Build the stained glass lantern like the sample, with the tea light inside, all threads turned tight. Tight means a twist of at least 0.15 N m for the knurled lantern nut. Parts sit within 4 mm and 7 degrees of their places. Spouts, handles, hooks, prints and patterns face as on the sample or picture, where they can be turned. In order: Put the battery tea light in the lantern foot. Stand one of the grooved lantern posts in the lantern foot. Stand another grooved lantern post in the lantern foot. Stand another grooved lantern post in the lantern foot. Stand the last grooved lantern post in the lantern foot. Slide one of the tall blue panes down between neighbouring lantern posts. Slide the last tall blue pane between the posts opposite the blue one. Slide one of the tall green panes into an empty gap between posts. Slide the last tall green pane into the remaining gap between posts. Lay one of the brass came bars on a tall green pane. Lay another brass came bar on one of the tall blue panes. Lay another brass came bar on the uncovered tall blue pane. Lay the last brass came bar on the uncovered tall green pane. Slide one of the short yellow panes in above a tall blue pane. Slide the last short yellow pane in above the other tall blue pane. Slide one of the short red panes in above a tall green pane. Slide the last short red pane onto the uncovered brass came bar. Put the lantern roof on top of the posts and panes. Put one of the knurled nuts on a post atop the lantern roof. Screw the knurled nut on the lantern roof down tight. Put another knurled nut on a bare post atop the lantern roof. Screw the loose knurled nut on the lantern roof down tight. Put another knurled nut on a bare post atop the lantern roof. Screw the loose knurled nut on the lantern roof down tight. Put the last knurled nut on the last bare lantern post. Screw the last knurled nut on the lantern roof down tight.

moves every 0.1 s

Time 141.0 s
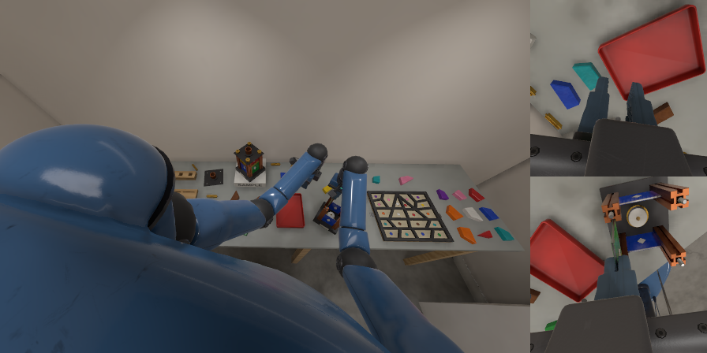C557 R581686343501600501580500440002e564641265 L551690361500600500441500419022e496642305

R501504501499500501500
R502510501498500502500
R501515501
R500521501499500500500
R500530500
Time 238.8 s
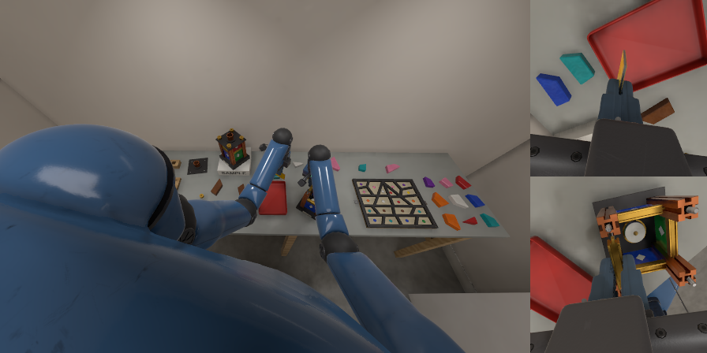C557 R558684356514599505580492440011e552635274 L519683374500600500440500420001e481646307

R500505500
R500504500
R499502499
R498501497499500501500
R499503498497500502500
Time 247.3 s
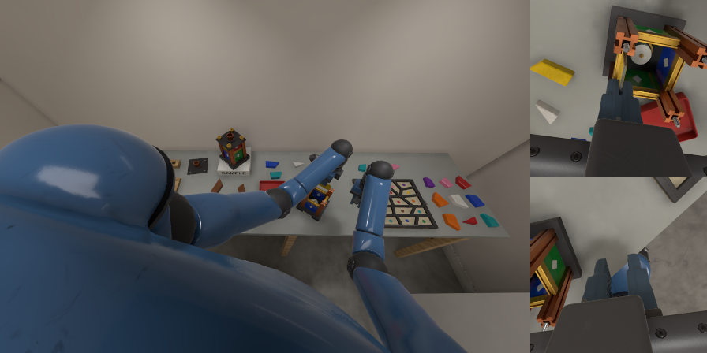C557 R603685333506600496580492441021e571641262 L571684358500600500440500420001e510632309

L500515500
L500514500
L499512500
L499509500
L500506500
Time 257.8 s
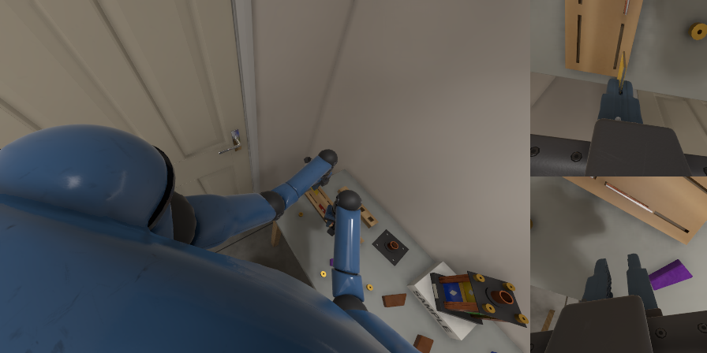C557 R575698313506600498593494463021e557654238 L563697363500600501411501454001e504636309

R502506520501482501500 L477472524
R502506520501482502500 L483480517
R502505520500482502500 L491489509
R502505519500482501500
R501506518501482501500
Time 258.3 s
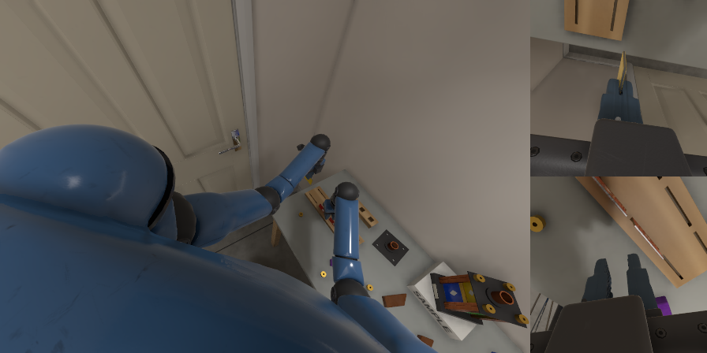C557 R576701324503600499600497497021e559651247 L555688371500600500411500454001e501635312

R501506519501482501500
R501505519500482501500
R501505519500483501500
R502506519500483501500
R502506518500483501500
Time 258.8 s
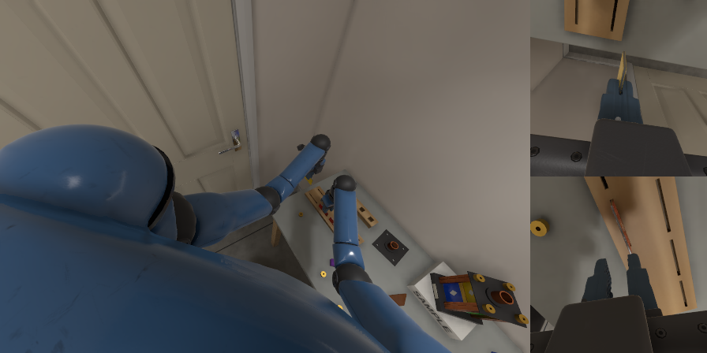C557 R576705335501600500595499531021e561646256 L556688371500600500411500454001e501635312

R501504515500486501500
R501502511500490501500
R500501505500495500500
hold
hold
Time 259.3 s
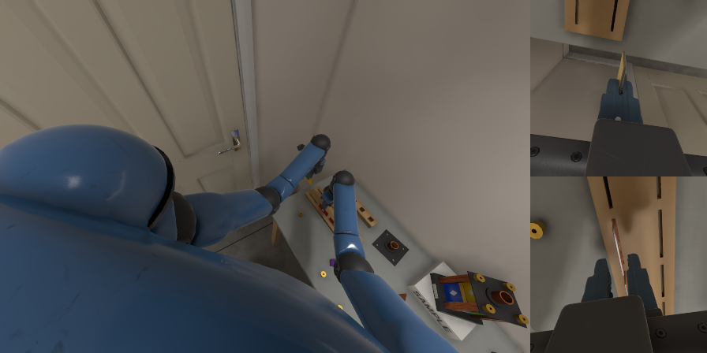C557 R577706340500600500589500546021e562643262 L556688371500600500411500454001e501635312

hold
R500507500
R501515500
R501519499
R500520499
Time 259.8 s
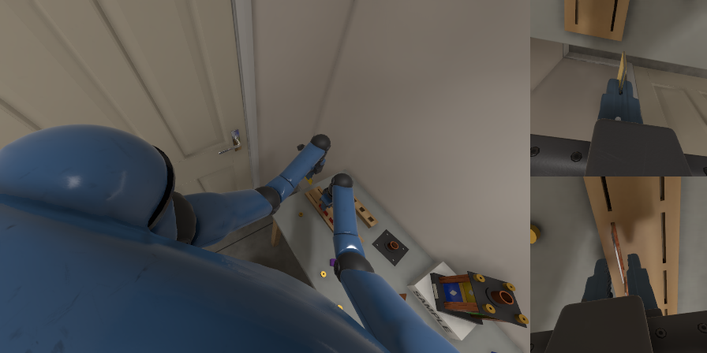C557 R577712340500600500589500546021e562643262 L556688371500600500411500454001e501635312

R499517499
R500512500
R500506500
hold
hold
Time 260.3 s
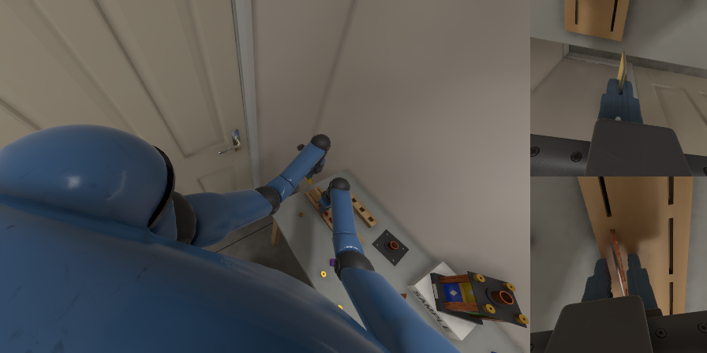C557 R577717340500600500589500546021e562642263 L556688371500600500411500454001e501635313

R500499500500500500479
hold
hold
hold
hold
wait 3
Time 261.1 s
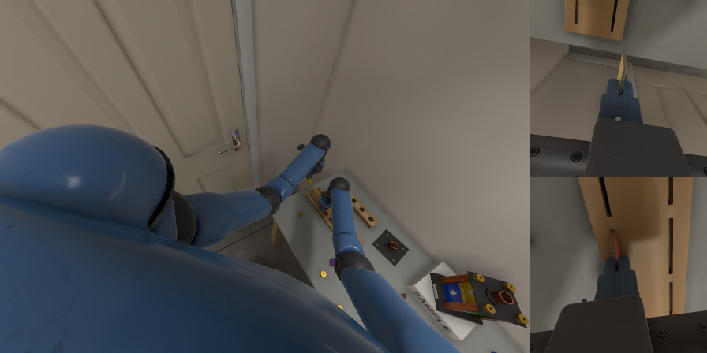C557 R577717340500600500589500546002e562642263 L556688371500600500411500454001e501635313

R500489500
R500478499 L501499498
R503467494 L506496492500497500500
R508463486 L514492485500493500500
R516471475 L523487476500490500500
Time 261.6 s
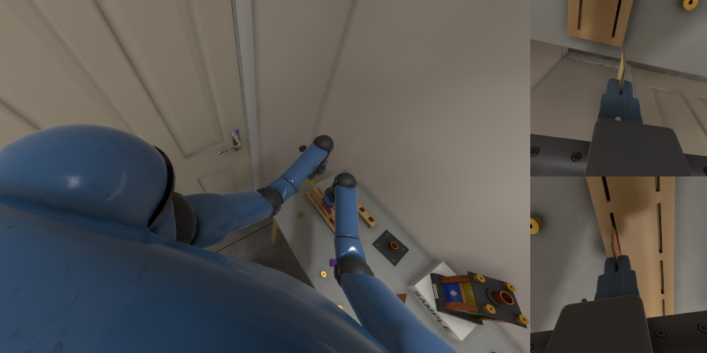C557 R579704337500600500589499546002e563645258 L559687367500600500414500449001e503635311

R523482464 L530484470500487500500
R527489459 L533483467500485501500
R527492459 L533482466500485501500
R527493460 L532483467500486500500
R525494461 L531484469500486500500
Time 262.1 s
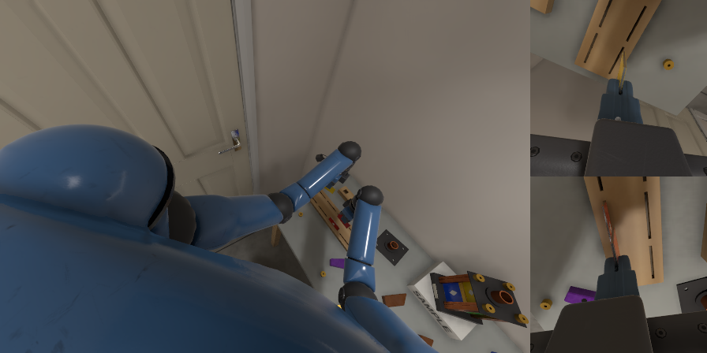C557 R592697316500600500589500546002e564652243 L576678350499600501430500428001e511633305

R519495468 L525487475500488500500
R514496478 L517491482500492500500
R507498489 L509495491499496499500
R502500497
L499500501500500500500
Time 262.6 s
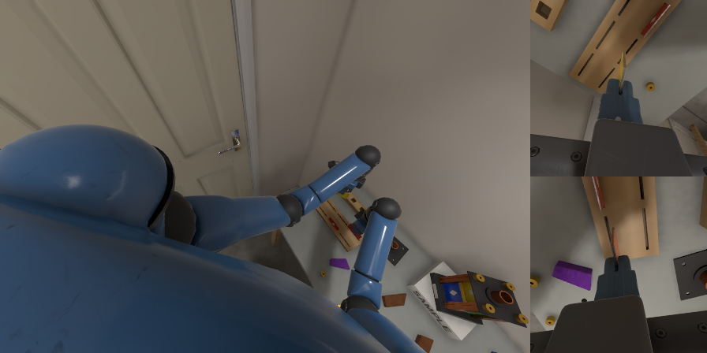C557 R599696306500600500589500546002e564654236 L584673342499600500440500420001e517630302

hold
hold
hold
B497497493
B492491480
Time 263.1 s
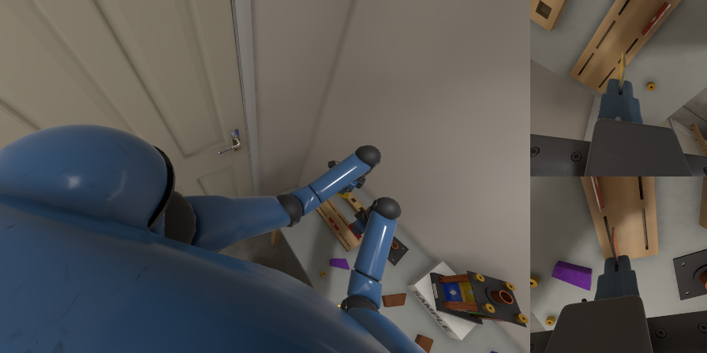C557 R599696306500600500589500546002e564654235 L584673341499600500440500420001e517630301

B486484465
R502499496501500501500 B480478453
B476473443
B473471435
B470469430
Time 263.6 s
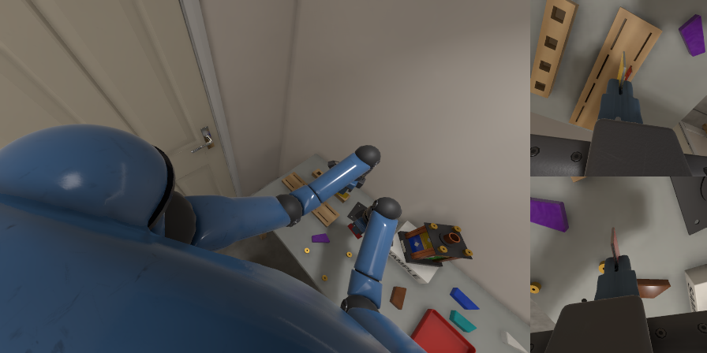C557 R599696306500600500589500546002e564654236 L584673342499600500440500420001e516630302

B469469429
R497498500 B470469430
B472471433
B475474440
B479478449
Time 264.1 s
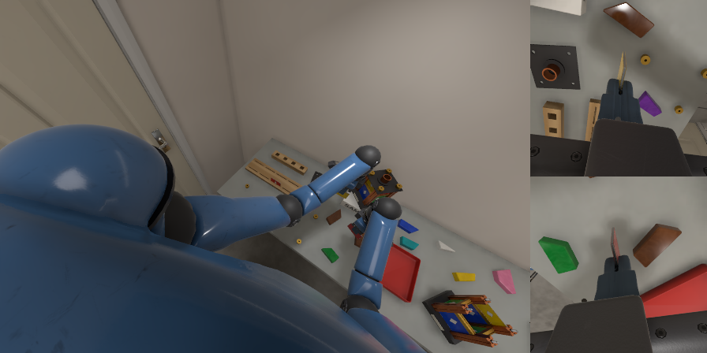C557 R599696306499600500589500546002e564654237 L584673342499600501440500420001e516630303

B485483461
B490489474
B496495488
B500496492
B503490484
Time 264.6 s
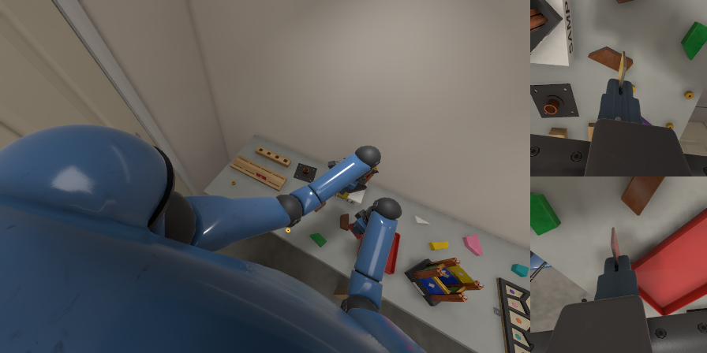C557 R599696306500600500589500546002e565654236 L584673342499600501440500420001e517630302

B503481469
B503473455
B503466444
B504461436
L502499497 B504458431
